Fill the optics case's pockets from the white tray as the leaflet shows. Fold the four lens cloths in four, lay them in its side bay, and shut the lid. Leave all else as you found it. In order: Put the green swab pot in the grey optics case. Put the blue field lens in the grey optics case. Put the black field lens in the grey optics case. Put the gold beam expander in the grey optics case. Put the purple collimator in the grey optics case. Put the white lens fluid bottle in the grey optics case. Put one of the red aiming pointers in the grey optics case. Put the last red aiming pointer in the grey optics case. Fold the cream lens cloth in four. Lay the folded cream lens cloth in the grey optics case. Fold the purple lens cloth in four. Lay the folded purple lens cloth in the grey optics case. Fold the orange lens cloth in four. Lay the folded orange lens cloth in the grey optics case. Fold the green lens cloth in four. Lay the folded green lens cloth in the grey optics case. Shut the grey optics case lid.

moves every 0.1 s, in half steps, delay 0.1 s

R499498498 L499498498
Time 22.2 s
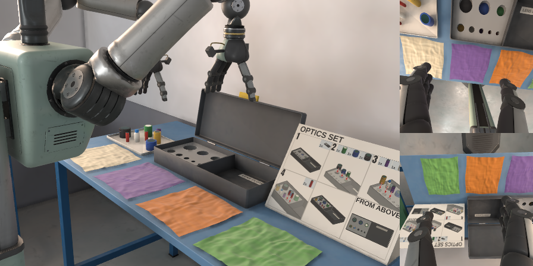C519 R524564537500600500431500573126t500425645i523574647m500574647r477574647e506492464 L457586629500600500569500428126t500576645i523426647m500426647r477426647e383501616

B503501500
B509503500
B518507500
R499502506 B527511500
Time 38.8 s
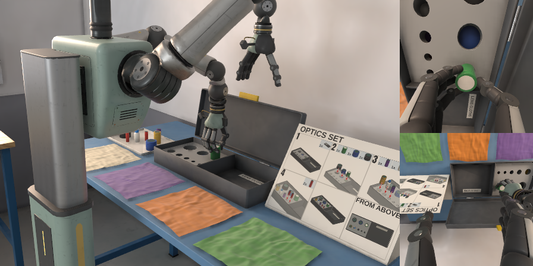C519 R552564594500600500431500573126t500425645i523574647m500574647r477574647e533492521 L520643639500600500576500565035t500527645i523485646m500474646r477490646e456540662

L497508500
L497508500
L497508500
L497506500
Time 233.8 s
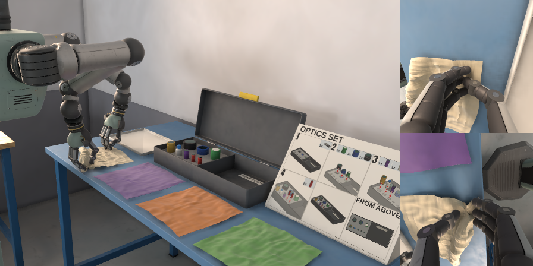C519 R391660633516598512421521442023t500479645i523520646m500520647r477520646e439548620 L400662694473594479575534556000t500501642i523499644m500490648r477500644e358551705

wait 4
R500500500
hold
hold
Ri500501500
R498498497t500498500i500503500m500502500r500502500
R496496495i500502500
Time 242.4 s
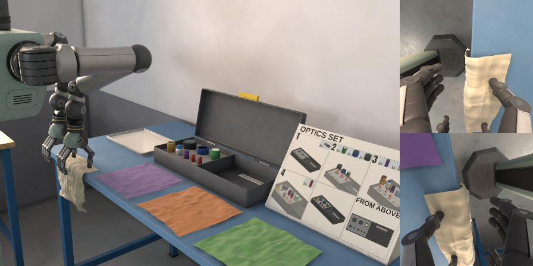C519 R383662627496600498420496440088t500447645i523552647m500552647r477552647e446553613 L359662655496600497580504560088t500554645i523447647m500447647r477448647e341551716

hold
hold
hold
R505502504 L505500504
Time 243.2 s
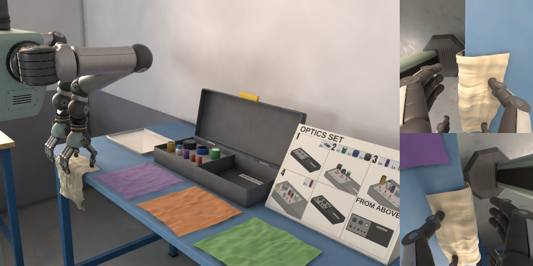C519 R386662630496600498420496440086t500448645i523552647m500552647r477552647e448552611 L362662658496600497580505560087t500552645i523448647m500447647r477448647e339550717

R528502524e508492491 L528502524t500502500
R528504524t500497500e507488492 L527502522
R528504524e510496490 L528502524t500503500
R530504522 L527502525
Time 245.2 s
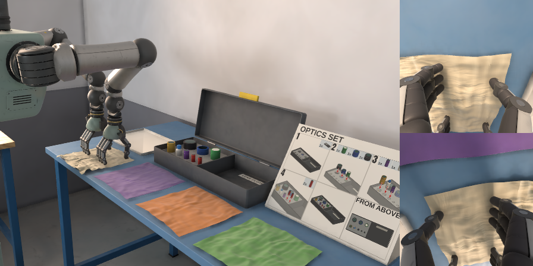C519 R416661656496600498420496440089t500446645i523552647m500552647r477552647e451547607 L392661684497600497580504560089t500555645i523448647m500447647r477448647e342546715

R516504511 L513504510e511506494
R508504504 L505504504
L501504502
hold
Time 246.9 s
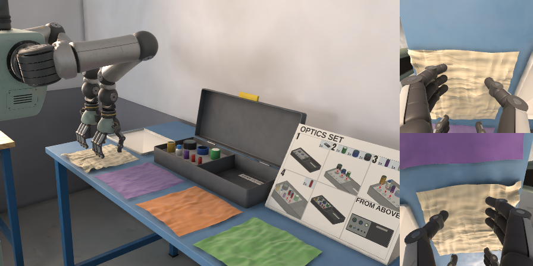C519 R410652650500600500423500436068t500457645i523542647m500543646r477543646e452540605 L387652678500600500577500564068t500543645i523457646m500457647r477458646e338541717

Rt500495500i500499500m500499500r500499500 L498498497t500501500i500505500m500505500r500504500
Rt500501500i500495500m500495500r500495500 Lt500499500i500504500
Ri500499500m500499500r500499500 Lt500497499i500501500m500501500r500501500
Rt500501499 Lt500492499i500502500m500502500r500503500
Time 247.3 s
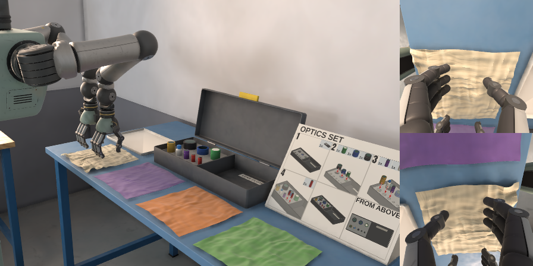C519 R410652650500600500424500435065t500457645i523539647m500540646r477540646e452540605 L387652678500600500576500565063t500542645i523461646m500461647r477461646e338541717

R498500497t500506499i500497500m500497500r500497500 L499500498t500499500i500501500m500501500r500501500
R498506497t500501500i500499500m500499500r500499500 L499506498
R498514497t500502500i500499500m500499500r500499500 L499514498t500502500
R497522500r500499500 L496522498
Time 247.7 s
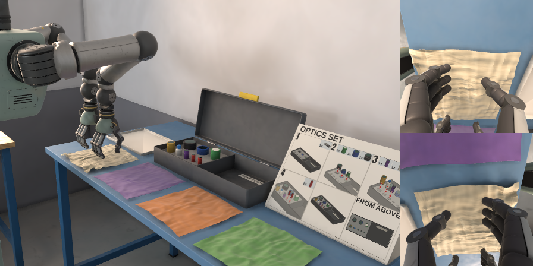C519 R410653650500600500424500435060t500460645i523538647m500538646r477538646e452541605 L386653678500600500576500565059t500539645i523462647m500462647r477462646e338542717

R497526500 L496526498
R498524497 L497526500
R498522497 L497522500
R498520497 L496520498
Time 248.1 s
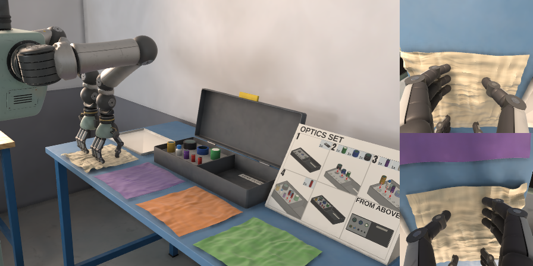C519 R410659650500600500424500435060t500460645i523538647m500538646r477538647e451545606 L386659678500600500576500565060t500539645i523462647m500462647r477462646e339545717

R499516498 L499516498e508506497
R499510498 L500510497
R499506498 L500504497
L499504498
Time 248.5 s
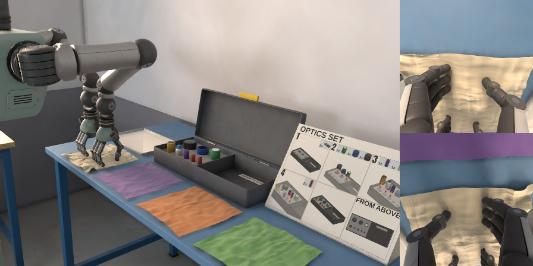C519 R410662650500600500424500435060t500460645i523538646m500538646r477538646e451547607 L386662678500600500576500564059t500539645i523462646m500462646r477462646e340547716

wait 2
Lt500499500
Rt500505500i500497500m500497500r500497500 Lt500495500i500503500m500503500r500503500
Rt500510499i500495500m500495500r500495500 Lt500490499i500505500m500505500r500505500
Rt500513498i500493499m500493499r500493499 Lt500487498i500507499m500507499r500507499
Rt500512498i500493499m500493499r500493499 Lt500488498i500507499m500507499r500507499
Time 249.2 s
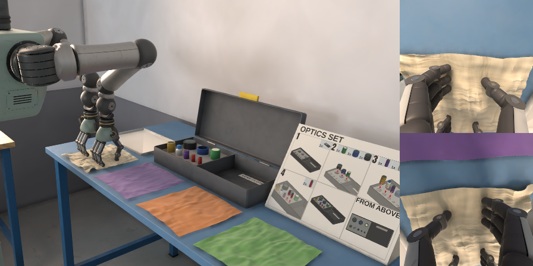C519 R410662650500600500424500435052t500465644i523535646m500535646r477535646e451548607 L386662678500600500576500564052t500534644i523464646m500465646r477465646e340547716

Rt500510498i500493499m500493499r500493499 Lt500491499i500507500m500507500r500507500
R500502497t500508499i500493500m500494500r500493500 Lt500493499i500507500m500507500r500506500
Rt500504500 Lt500496500r500505500
Rt500503500i500495500m500496500r500496500 Lt500497500i500504500m500504500r500504500
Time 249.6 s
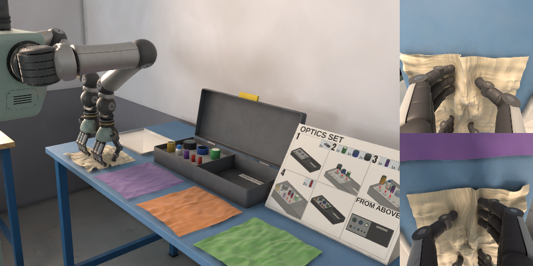C519 R410662650500600500424500435035t500476643i523528645m500529645r477528645e451548607 L386662678500600499576501564036t500525643i523471645m500472646r477472646e340547716

Rt500493502i500502501m500501501r500503501 Lt500499501
Rt500495502i500501501m500500501r500501501 Li500503500m500503500r500503500
Rt500495502 Li500502501
Rt500500501i500498501m500498501r500498501 Lt500497499i500504500m500504500r500503500
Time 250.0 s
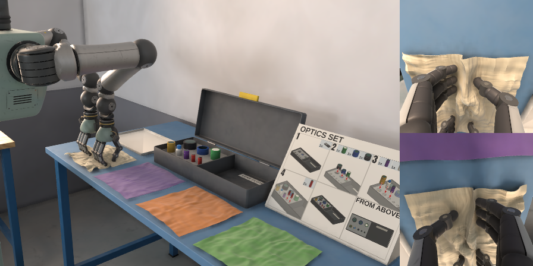C519 R410662650500600500424500435035t500474644i523526646m500527646r477526646e451548607 L386662678500600500576500564029t500522643i523475645m500476645r477476646e340547716

Rt500501500i500500501m500500501r500500501 Lt500495499i500504500m500504500r500504500
Rt500506499i500498500m500497500r500498500
Rt500511497i500495499m500495499r500495499 Lt500498500
Rt500511497i500494499m500494499r500494499 Lt500496499i500503500m500503500r500503500
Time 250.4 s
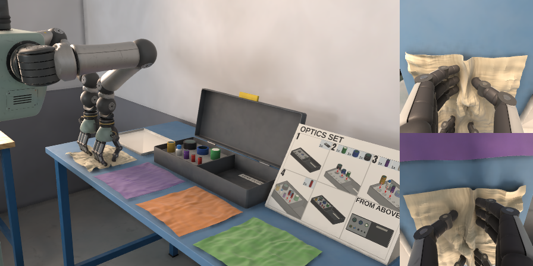C519 R410662650500600499424499435028t500478644i523524646m500524646r477524646e451548607 L386662678500600500576500564021t500518643i523479645m500480645r477480645e340547716

Rt500509498i500494499m500494499r500495499 Lt500497500
Rt500495502i500500501m500500501r500500501 Lt500498500
Rt500493503m500501501 Lt500501501i500501501
Rt500495502i500500501m500500501r500499501 Lt500498500i500502500m500502500r500502500
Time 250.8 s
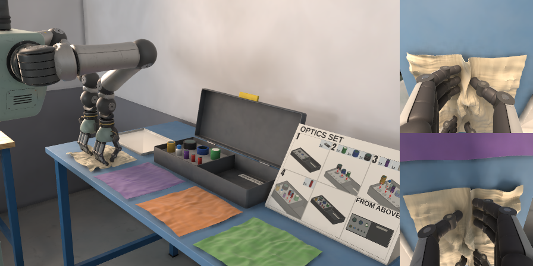C519 R410662650500600500424500435022t500481643i523520646m500521646r477520646e451548607 L386662678500600500576500564016t500516643i523482645m500482645r477482645e340547716

Rt500501500i500501500m500501500r500501500
Rt500506499i500498500m500498500r500498500 Lr500502500
Rt500510497i500496499m500496499r500496499 Li500501501
Rt500509497 Lt500497499i500503500m500503500r500503500
Rt500508498i500495499m500495499r500496499 Lt500495499i500504500m500504500r500503500
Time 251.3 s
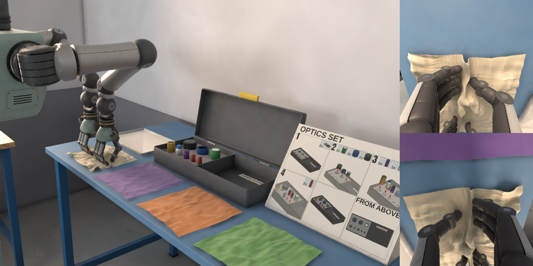C519 R410662650500600500424500435015t500486642i523518645m500518645r477518645e451548607 L386662678500600500576500564013t500514642i523484645m500484645r477484645e340547716

Rr500497500 Lt500495499r500503500
Rt500493504i500502502m500502502r500502502 Lt500495499i500503500m500503500r500503500
Rt500493504i500500502m500500502r500500502 Lt500496499i500503500m500503500r500503500
Rt500496502i500502501m500502501r500502501 Lr500503500
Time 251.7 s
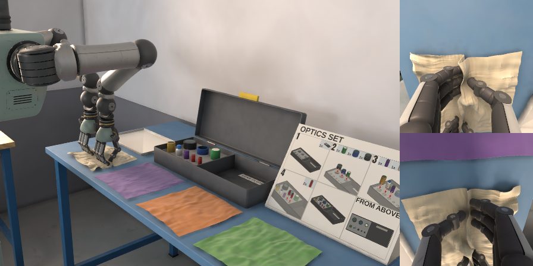C519 R410662650500600500424500435010t500488643i523515645m500516645r477516646e451548607 L386662678500600500576500564004t500509641i523488645m500488645r477488645e340547716

Rt500505499i500498500m500498500r500498500 Lt500497500i500502500m500502500r500503500
R499502498t500510497i500496499m500496499r500496499 Li500502500m500502500
R499500498t500510497 L499498498t500497500i500502500m500502500r500502500
Ri500496499m500496499r500496499 Lt500497499i500502500m500503500r500502500
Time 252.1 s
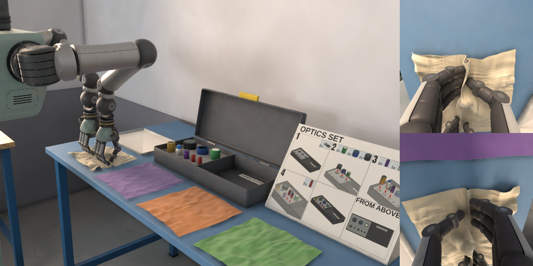C519 R410662650500600500424500435004t500491642i523513646m500514646r477513646e451548607 L386662678500600500576500564000t500507641i523490644m500489645r477491645e340547716

R500498497t500505498i500496499m500496499r500496499 Lt500496499i500503500m500504500r500503500
Lm500504499
Rm500496499 Lm500505499
Rt500504499i500498500r500498500 Lt500495498i500502499r500502499
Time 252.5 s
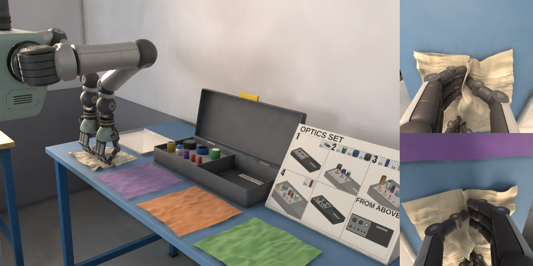C519 R410662650500600500424500435000t500495642i523509645m500512645r477509645e451548607 L386662678500600500576500565000t500507642i523493645m500490646r477494645e340547716

R499498498
L499498498
Rt500505498i500498500m500495499r500498500 Li500502500
Rm500494499 Lm500506498
hold
Rt500506498 Lt500494498
Ri500498499m500494498r500498499
Rm500493498
Lr500502500
Lm500507498
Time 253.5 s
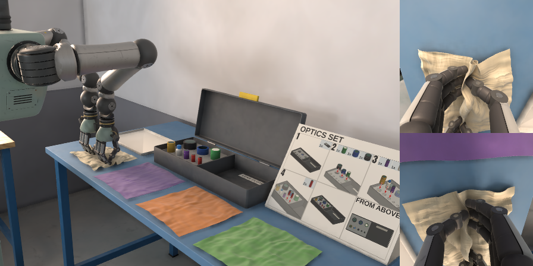C519 R410662650500600500424500435000t500496643i523507645m500513647r477507645e451547607 L386662678500600500576500565000t500507643i523494645m500489646r477494644e340547716

Li500502499
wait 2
R503498500496500505500t500502499i500500501m500494499r500500501e498494501
R504496502495500509500t500495501i500504501m500498499r500503501e500498497 Lt500493497
R505494504496500505500t500490502i500507502m500501500r500506502 Li500502500
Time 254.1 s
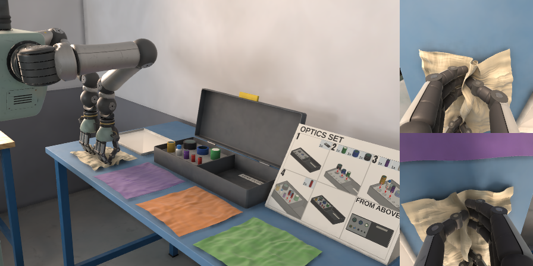C519 R410662650498600498424498435000t500495643i523507645m500513647r477507645e451547607 L386662678500600500576500565000t500507643i523494645m500489646r477495645e340547716

R504494502i500504501m500500499r500504501
R505494504t500491501i500506501m500504500r500506501
R504498502t500496500i500502500m500501500r500502500 L499500498
R504498502t500495500i500505500m500505500r500505500
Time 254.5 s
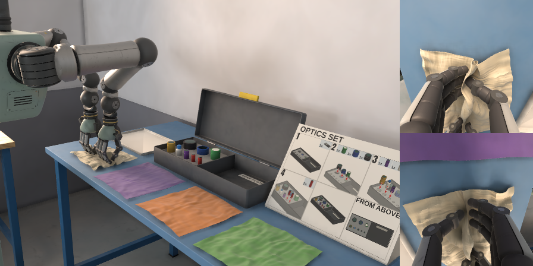C519 R411661651496600497424495435010t500485645i523513646m500513646r477513646e452546606 L386662678500600500576500565000t500507643i523495645m500489647r477495645e340547717

R504498502t500497500i500502500m500502500r500502500 Lm500508498r500501500
R505500504t500495500i500505500m500505500r500505500
R505500504t500497500i500503500m500502500r500503500
R502498503t500495500i500505500m500505500r500505500 Li500502499r500502499
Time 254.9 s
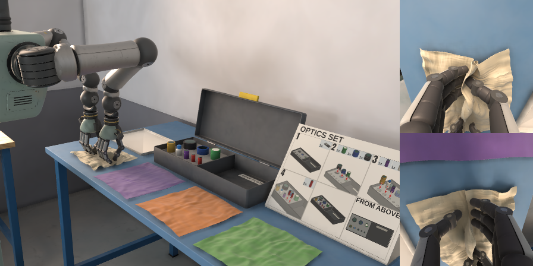C519 R412661652496600497424495436018t500481645i523517646m500517646r477517646e452546606 L386662678500600500576500565000t500507643i523495645m500489647r477496645e340547717

R502498503t500497500i500503500m500503500r500503500
R504498502t500495500i500505500m500505500r500505500
R504500502t500493500i500507500m500507500r500507500 Lr500501500
R503504500t500493500i500507500m500507500r500507500
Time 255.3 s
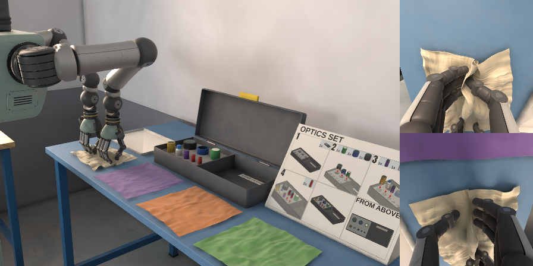C519 R413661653496600497424495435025t500478645i523521646m500521646r477521646e451546606 L386662678500600500576500565000t500507643i523495645m500489647r477496644e340547717

R499506498
R499506498
R499508498
Rt500497501
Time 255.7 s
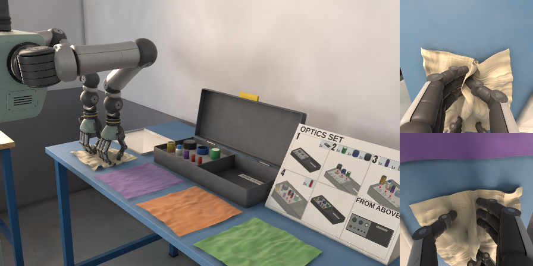C519 R414662653496600497424495436036t500473644i523527646m500527646r477527646e451547606 L386662678500600500576500565000t500507643i523495645m500489647r477496645e340547716

Rt500496501
Rt500495502
hold
Rt500494502
Rt500494502
Rt500498501i500498500m500498500r500498500
R498506497t500502500
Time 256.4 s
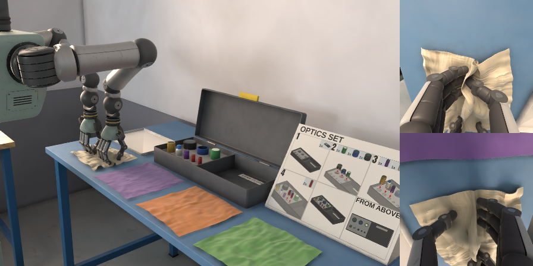C519 R414662653497600498424496436035t500473644i523527646m500527646r477526646e451547606 L386662678500600500576500565000t500507643i523495645m500489647r477496645e340547716

R496506495t500507499i500496499m500496499r500496499
R495506494t500511498i500494499m500494499r500494499
R494506492t500510498
R494504492t500508498i500495499m500495499r500495499
R495504494t500506499i500495499m500495499r500495499
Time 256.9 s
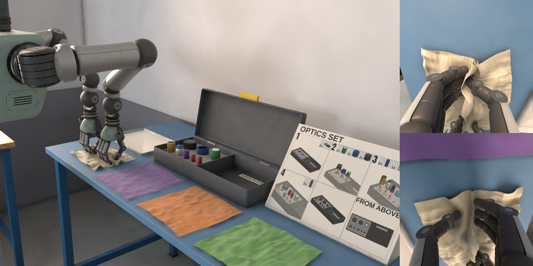C519 R413662652496600497424496435020t500483642i523521645m500521645r477521645e451547606 L386662678500600500576500565000t500507643i523495645m500489647r477496645e340547717

R495502494
Rt500503500i500496500m500496500r500496500
R496500495t500503500i500497500m500497500r500497500
R496500495t500503500i500497500m500497500r500497500
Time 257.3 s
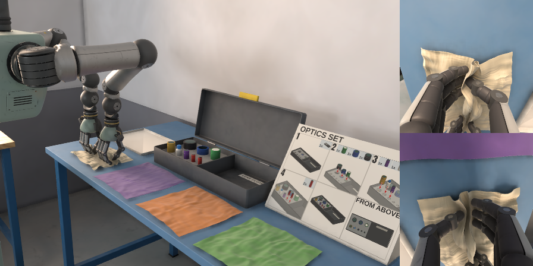C519 R412663652496600497424495436011t500488641i523516645m500517645r477516645e451548607 L386662678500600500576500565000t500507643i523495645m500489647r477496645e340547717

R496500495t500503500i500497500m500497500r500497500
R496500495t500503500m500497500r500497500
R496500495t500503500i500497500m500497500r500497500
R496500495t500503500i500497500m500497500r500497500
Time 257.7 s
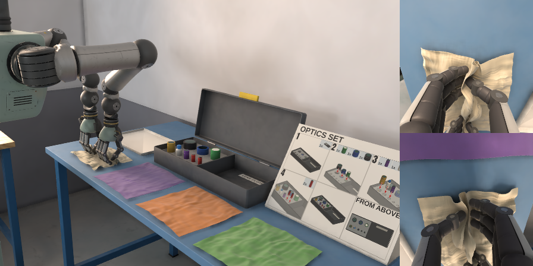C519 R411663651496600497424495436004t500491641i523513644m500513645r477513645e452548606 L386662678500600500576500564000t500507643i523495645m500489647r477496645e340547717

R496500495
R496500495t500503499i500498500m500497500r500497500
R496498495i500498500
R496498495t500504499i500498500
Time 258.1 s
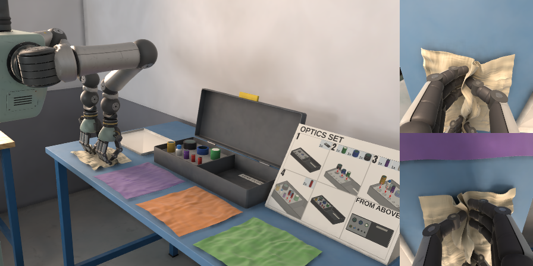C519 R411662650496600497424495435001t500492641i523511644m500512645r477510645e452548606 L386662678500600500576500564000t500507643i523495645m500489647r477496645e340547716

R495498496i500498500m500497499r500498500
R495498496i500498500
Rt500503499i500498500m500496499r500498500
Rt500503499i500498500
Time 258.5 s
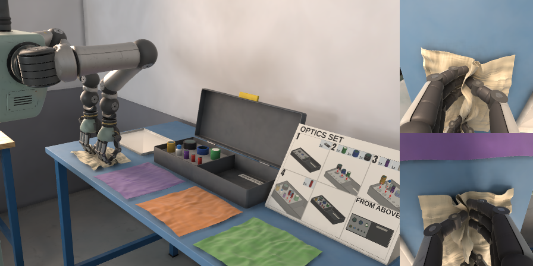C519 R410662650496600497424495436000t500494641i523508645m500512645r477508645e452548606 L386662678500600500576500565000t500507643i523495645m500489647r477496645e340547717

Rm500495499
Rt500504499r500498500
Ri500499500
hold
Ri500498500m500494499
Rt500505498m500494498r500498499
R499498498 L499498498
R500492497m500494498 L499492498
R500484497502500499500 L499484498m500508497
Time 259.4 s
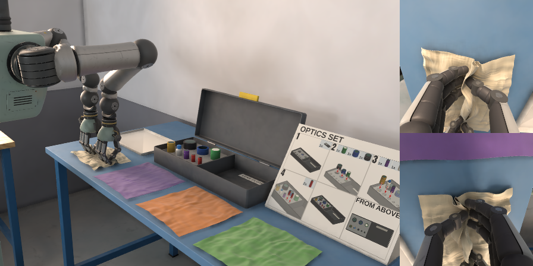C519 R410662650496600497424495436000t500494642i523506645m500511646r477506644e452547606 L386661678500600500576500565000t500507643i523495645m500489647r477496645e340547717

R499476498i500499500m500493498 L499476498
R499470498502500496500 L500472497
R499470498502500496500 L500470497
R499470498503500498500t500505498r500499500 L500470500
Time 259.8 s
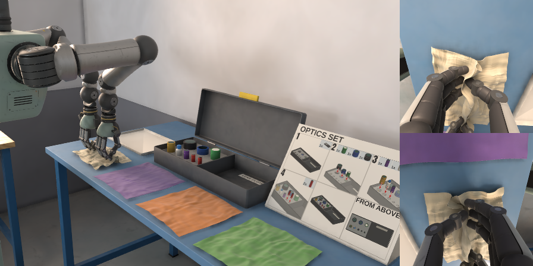C519 R410656650498600498424498435000t500494642i523505645m500511646r477506644e452543605 L386656678500600500576500564000t500507643i523495645m500489647r477497645e338543717

R502470499503500498500 L501470502
R503472500 L503470500
R504472502 L504472502
R504472502502500499500t500506498i500499500r500499500 L505472504
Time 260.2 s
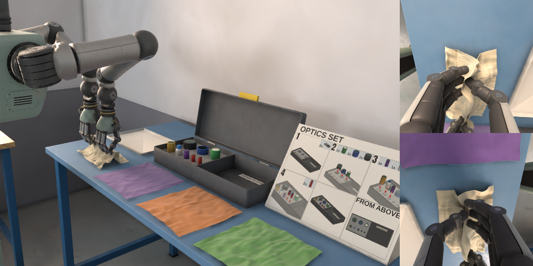C519 R411651651499600500424499435000t500494642i523505645m500511647r477505644e452540604 L386650678500600500576500565000t500507643i523495645m500489647r477497645e337540717

R505472504 L505472504
R506472505 L508474504
R509474505m500492498r500499500e496480498 L509474505
R511476507t500506497i500499499m500491497 L512474509
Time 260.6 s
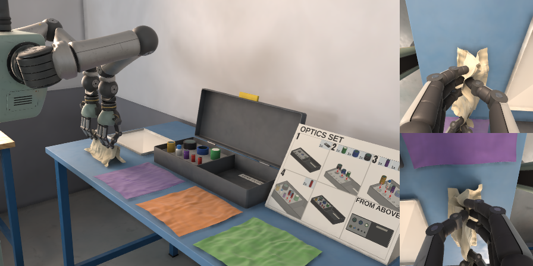C519 R413644652500600500424500435000t500495642i523504645m500512647r477505645e452535602 L388644680500600500576500565000t500507643i523495645m500489647r477497645e336536717

R512478509 L512478509
R513480510r500498500 L512480509
R514480512 L513480510
R514480512 L514480512
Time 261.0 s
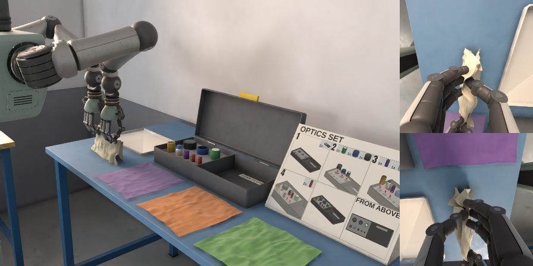C519 R416640655500600500424500435000t500495643i523503644m500512647r477504645e452532601 L391639682500600500576500565000t500507643i523495645m500489647r477497645e335533716

R517482512 L518482514e507484492
R517486512 L517486512e509488493
R513488510 L513490510
R508492507 L506494505
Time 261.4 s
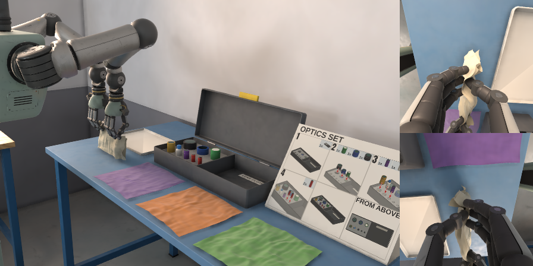C519 R419637657500600500424500435000t500495643i523503644m500512647r477503645e452530601 L395637685500600500576500565000t500507643i523496645m500489647r477497645e336531715

R504496502 L502496503
hold
hold
hold
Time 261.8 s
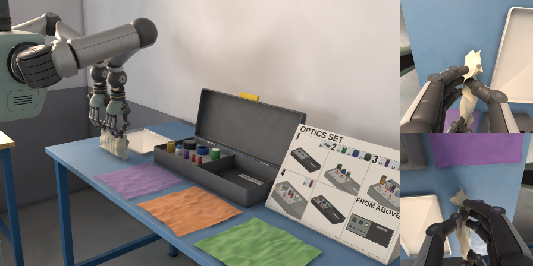C519 R420636658500600500424500435000t500495643i523503644m500512647r477503645e452530601 L395636686500600500576500565000t500507643i523496645m500489647r477497645e336531715

hold
hold
hold
R494504495 L495502494
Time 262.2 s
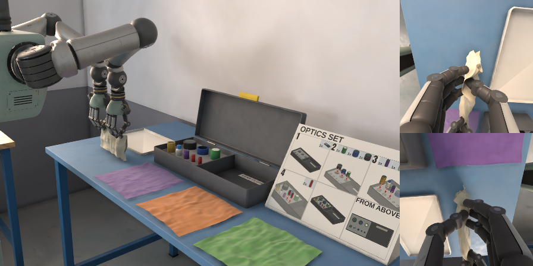C519 R420636658500600500424500435000t500495643i523503644m500512647r477503645e452530601 L395636686500600500576500565000t500507643i523496645m500489647r477497645e336531715

R490508490 L490508490
R485512487 L486514485
R482516483 L481516482
R480518480502500499500 L480516480502500499500
